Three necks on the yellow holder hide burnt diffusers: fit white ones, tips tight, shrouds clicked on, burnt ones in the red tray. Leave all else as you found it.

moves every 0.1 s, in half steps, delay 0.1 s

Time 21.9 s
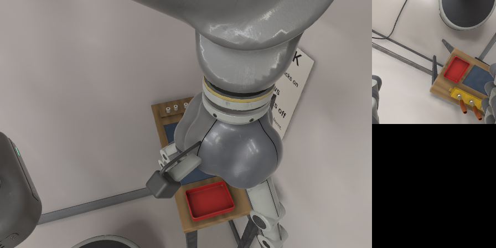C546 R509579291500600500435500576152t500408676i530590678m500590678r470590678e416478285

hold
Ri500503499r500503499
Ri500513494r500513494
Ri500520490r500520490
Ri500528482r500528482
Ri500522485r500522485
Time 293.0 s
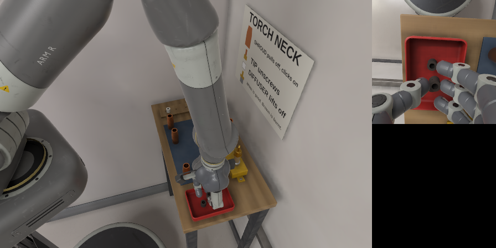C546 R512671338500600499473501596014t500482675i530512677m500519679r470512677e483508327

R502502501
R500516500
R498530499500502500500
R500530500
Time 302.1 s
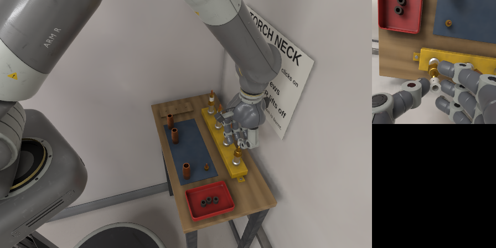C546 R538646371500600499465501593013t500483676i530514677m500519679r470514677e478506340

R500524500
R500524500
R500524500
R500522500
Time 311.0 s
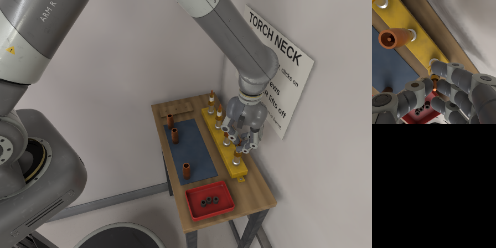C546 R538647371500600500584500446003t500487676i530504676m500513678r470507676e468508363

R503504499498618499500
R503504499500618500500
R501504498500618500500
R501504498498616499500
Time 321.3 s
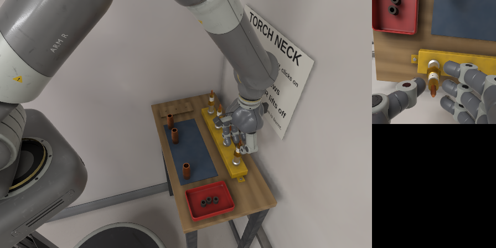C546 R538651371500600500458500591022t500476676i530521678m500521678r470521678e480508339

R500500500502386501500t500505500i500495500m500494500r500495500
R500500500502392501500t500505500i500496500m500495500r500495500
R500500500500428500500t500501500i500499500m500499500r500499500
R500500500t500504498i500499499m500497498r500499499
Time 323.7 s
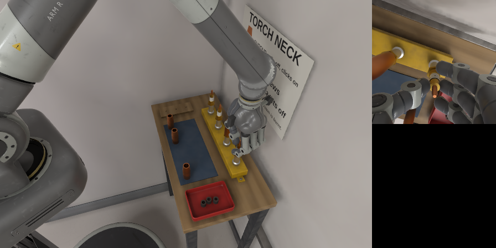C546 R538651371499600499554500416012t500483675i530511676m500517678r470512676e467513371

R501498498500616500500
R501500498500616500500
R501500498498616499500
R501498498498614499500
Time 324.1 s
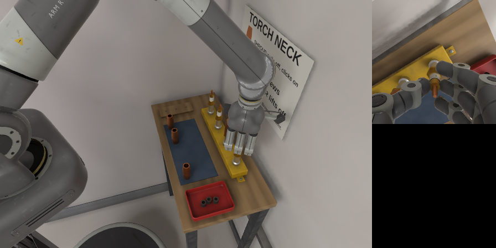C546 R538651371500600500457500410011t500483675i530511676m500517678r470512676e462520381

R501500498500614500500
R498500499500614500500
R498498499498580499500
R498500499498532499500
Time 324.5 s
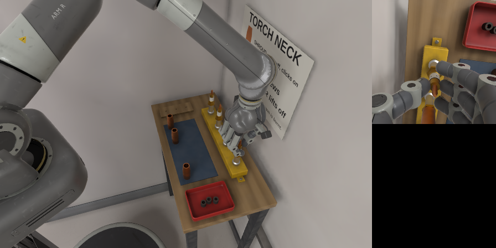C546 R538651371500600500404500473011t500483675i530511676m500517678r470512676e457529391

R498500499500506500500t500507498
hold
Rt500506498
Rt500503499m500497499
R498498499500496500500t500500499m500501500
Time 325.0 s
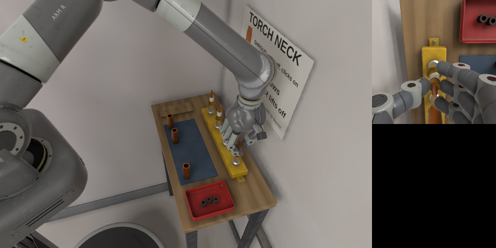C546 R538651371500600499402500480012t500483675i530511676m500517678r470512676e456531392

R498500499500464500500t500498500i500502500m500502500r500502500
R498500499500420500500t500497500i500504500m500503500r500504500
R500498500502394501500t500496500i500505500m500504500r500505500
R501498498502386501500t500495500i500507501m500504500r500507501
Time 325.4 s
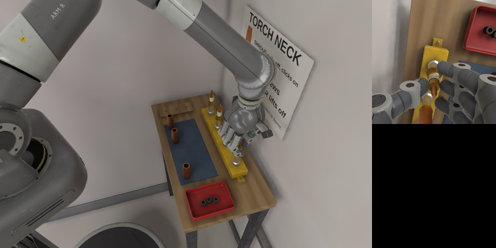C546 R538651371500600499413499451015t500480676i530513676m500519678r470513676e458527389

R501498498500384500500i500507502r500506502
R500500500500384500500r500505501
R499500502500384500500i500504501r500503501
R500498500500384500500
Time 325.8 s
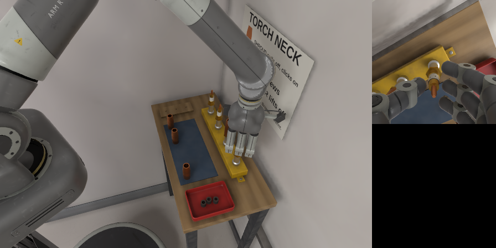C546 R538651371500600499483499401024t500476676i530520678m500523678r470520678e463518379

R500498500502384501500r500502500
R500500500501384503500r500501500
R500500500500386500500
R500498500502386501500
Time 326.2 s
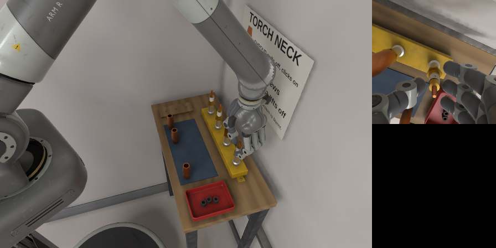C546 R538651371499600499567500426024t500476676i530522678m500523678r470522678e468513369

R500498500501384503500
R501500498500384500500
R500500500500386500500
R500500500502386501500
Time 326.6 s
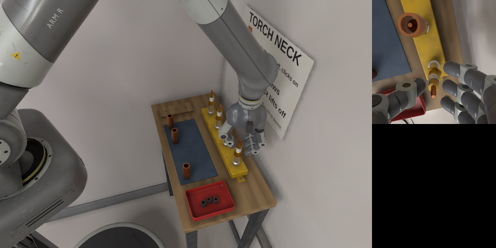C546 R538651371500600499600500506024t500476676i530522678m500523678r470522678e472509358

R500498500502384501500
R501500498500384500500
R500500500499384502500
R497500501499386502500
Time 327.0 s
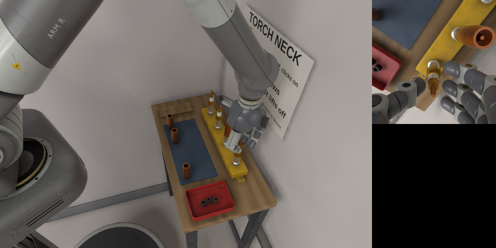C546 R538651371500600500558500582024t500476676i530522678m500523678r470522678e476508348

R500500500502386501500
R501500498502384501500m500498499
R501500498500384500500t500504500i500495500m500494499r500492500
R500500500500386500500r500491500
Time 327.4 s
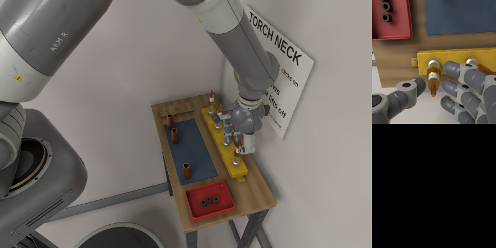C546 R538651371500600500472500596024t500476676i530522678m500523678r470522678e481508339

R499500502501386503500t500504500r500496500
R500500500501388503500t500504500i500495500m500496500r500496500
R501500498500416500500t500504500i500495500m500496500
R500500500500460500500t500504500m500501500
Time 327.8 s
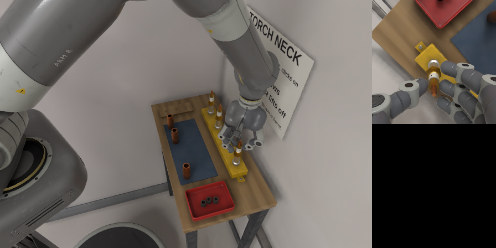C546 R538651371499600500413500549015t500479676i530518678m500518678r470516678e484510330

R499500502500514500500t500501500i500501500m500499500r500501500
R500500500500570500500t500502499i500500499m500498499r500499499e488492530
R500500500500604500500t500506498i500498499m500495499r500497499
R499500502499614497500t500508496i500496498m500494498r500496498
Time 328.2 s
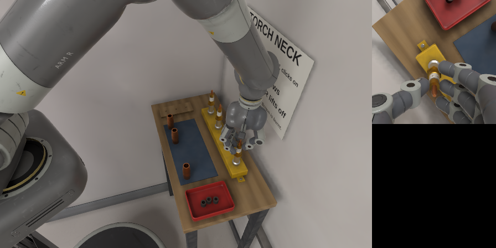C546 R538651371499600499411499546013t500481676i530515678m500518678r470514678e484510331

R500500500498616499500
R499500502500616500500t500508497i500497499m500494498r500497499
R499500502500616500500
R499498502498616499500
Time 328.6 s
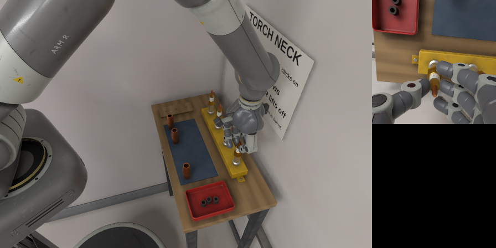C546 R538651371499600500480500598011t500483675i530511676m500517678r470511676e480508340

R499498502498616499500
R501500503498614499500
R501500503500614500500
R501498503501616498500
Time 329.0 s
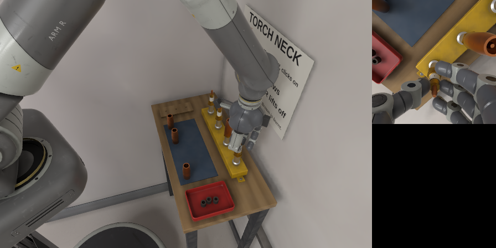C546 R538651371499600499563501577011t500483675i530510676m500517678r470509676e476508349

R501500503498616499500
R502500501498616499500
R502500501498616499500
R502500501498616499500
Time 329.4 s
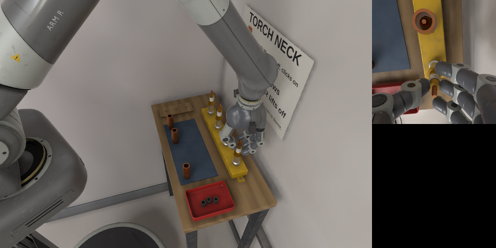C546 R538651371499600500600501510012t500483675i530510676m500517678r470509676e472509359

R502500501500616500500
R503500499500616500500m500493498
R499500497498616499500
R498500496498616499500
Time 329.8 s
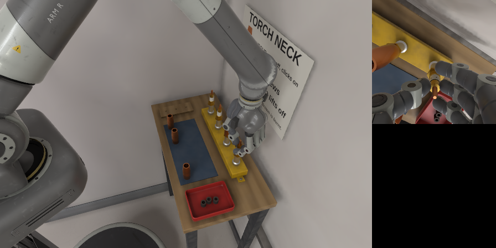C546 R538651372499600500561501421011t500483675i530510676m500517678r470509676e468513369

R499500497498614499500
R501500498498614499500
R503500499498594499500m500492497
R501502498500548500500
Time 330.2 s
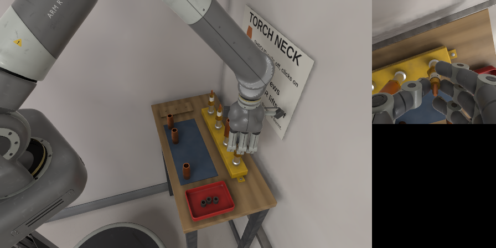C546 R537651371499600500488500401011t500483675i530510676m500518679r470509676e462518379

Rm500492497
R499500497
hold
Rt500511495i500497499m500489496r500497499
R499500497500498500500t500518492i500493498m500485495r500493498
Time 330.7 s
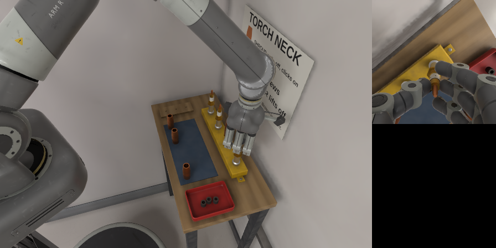C546 R538651371500600500457500410010t500484675i530510676m500517678r470509676e461520382

Rt500519491m500485494
R499500497i500495498m500484494r500495498
R499500497500516500500t500518492i500497499m500483494r500497499
R498500496500548500500m500482493
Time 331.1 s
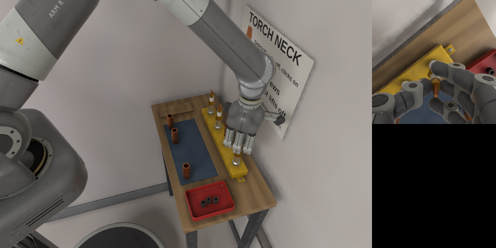C546 R538651372500600500458500409009t500485674i530504674m500518678r470503674e461520382

R498500496500570500500
R498500496500578500500
R498500495498580499500
R499500493498580499500
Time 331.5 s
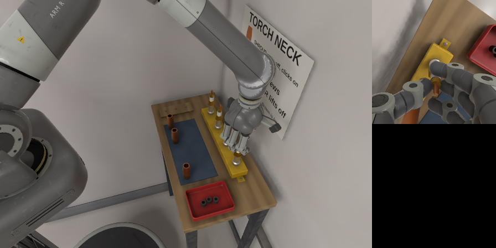C546 R538651372500600500422500437009t500486675i530502674m500518679r470501673e459524387

R499500493500564500500
R498500492500532500500
hold
R497500494500502500500
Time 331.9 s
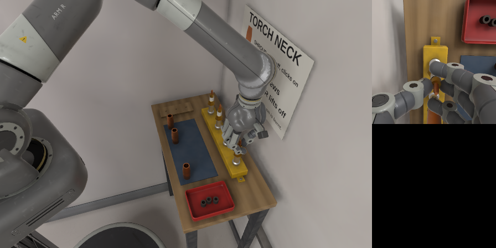C546 R538651372500600500403500476009t500486674i530502674m500518679r470501673e457529391

hold
R498498499500500500500
hold
R499500497t500517493i500499500m500480492r500499500
hold
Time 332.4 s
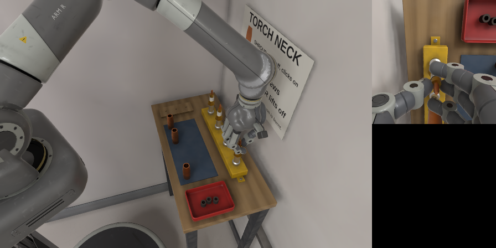C546 R538651372500600500403500477009t500486674i530502674m500518679r470501673e456530391

R498498499
hold
R498500499
Ri500499500m500478492r500499500
R500500500
hold
R498500499
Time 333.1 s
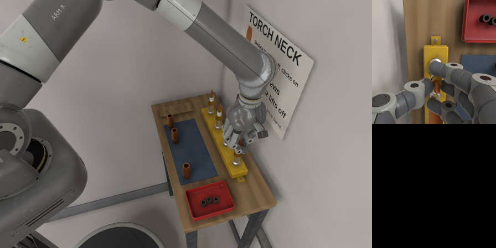C546 R539651372500600500403500477008t500487675i530501674m500519679r470500673e457530391

Ri500499500m500477491r500499500
Rt500514494m500480492
R498500496t500506498m500491498
R495500493500498500500t500499500i500501500m500501500r500501500
R495502493t500498500i500503500m500502500r500503500
R497502494t500498499i500504500m500504500r500504500
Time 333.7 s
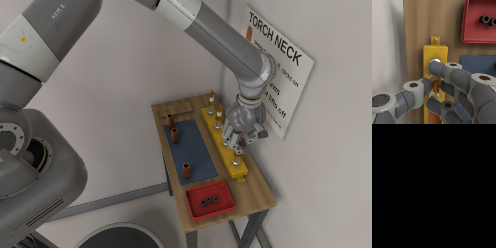C546 R538651372500600500403500476011t500485676i530500673m500519679r470499673e457529391

Rt500498499i500505500m500505500r500505500
R499500497500502500500t500492499i500515502m500507499r500516502
Rt500491500i500516504m500502499r500517504
Rt500490500i500515504m500499499r500516504
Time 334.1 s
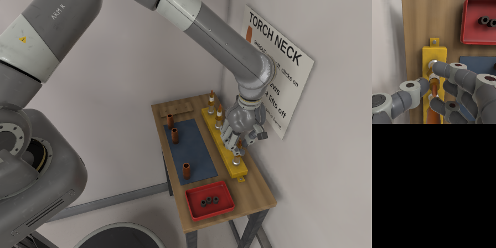C546 R538651371500600500403500477020t500481675i530506674m500524679r470505674e457529391

R500490500t500497501i500509503
R499476502i500505501r500505501
R499462502
R500452500
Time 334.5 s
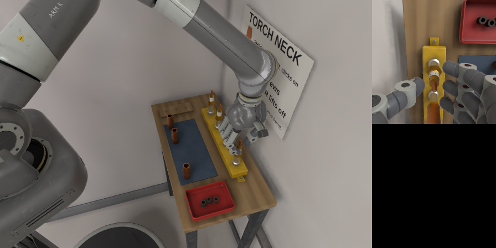C546 R538647371500600500403500477026t500474676i530521678m500523678r470521678e456528391

R501458498t500501500
R501470498
R500486500499500502500
hold
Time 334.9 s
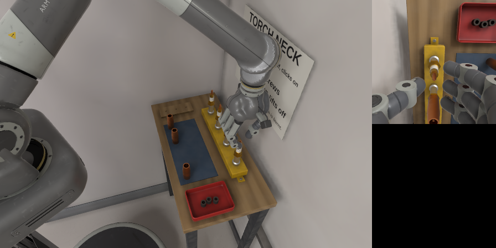C546 R538640371500600500403500477025t500475676i530522678m500523678r470522678e453523389

hold
hold
R500498500i500501500
Rt500493503i500511504m500506502r500511504
Rt500477506i500537507m500526505r500537507
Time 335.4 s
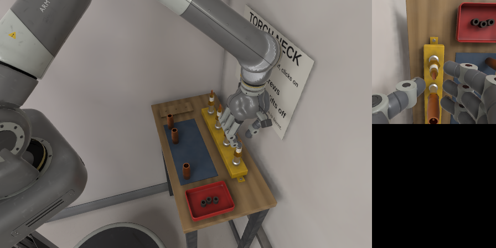C546 R538639371499600500403499477025t500475676i530522678m500523678r470522678e453523389

Rt500452505i500567499m500549504r500567499
Rt500440499i500588477m500556499r500589477
Rt500452495m500545494
Rt500472494i500539479m500525494
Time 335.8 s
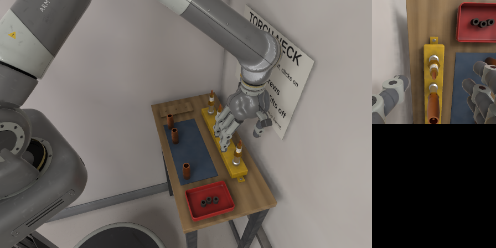C546 R538639371499600500403499477085t500448683i530568684m500556684r470568684e453523389

Rt500485495i500515489r500515489
Rt500492497r500506495
Rt500499498i500503497m500498500
R498494499t500510499m500489500
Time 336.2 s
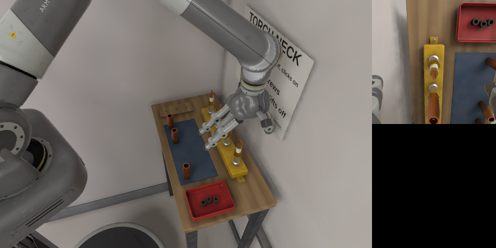C546 R538639371499600500403499477152t500409677i530622659m500590678r470623658e453523389

R496484500t500511499m500488500
R483486497500494500500t500510499m500489499
R467496493500486500500t500509499m500490499
R453506489500482500500t500508500m500489500
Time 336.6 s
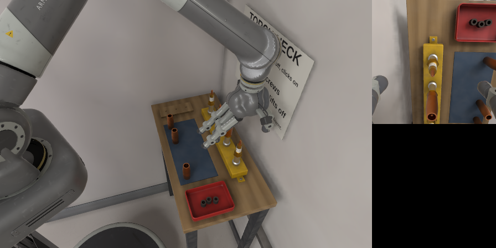C546 R536637371500600500403499475136t500418676i530624657m500577678r470621660e451521389

R443512486500478500500t500507500m500488500
R437516485500476500500t500507500m500487500
R434518486499476502500t500507500m500488500
R434518486499474502500t500508500m500488500
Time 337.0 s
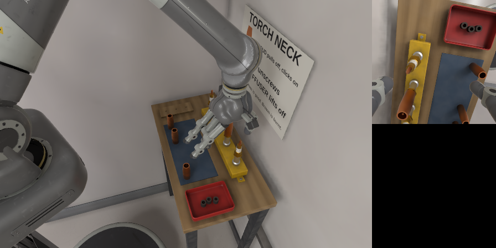C546 R524639368500600500409500460114t500427676i530624657m500564678r470621660e445514387

R433518488500474500500t500508499m500488500
R434518486500476500500t500509499m500488500
R434518486499476502500t500509500m500488500
R436522487499476502500t500510500m500488500
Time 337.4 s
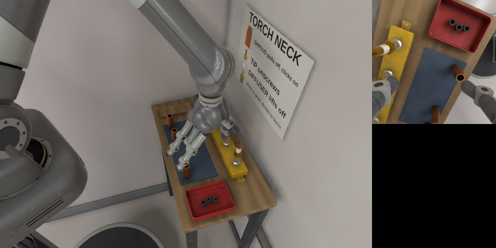C546 R510643365500600500418500442091t500436676i530624657m500550678r470621660e439507385

R441528487499478502500t500510500m500488500
R451538489500482500500t500510500m500488500
R464546491500486500500t500509500m500495500
R478546494499492502500t500512500m500495500
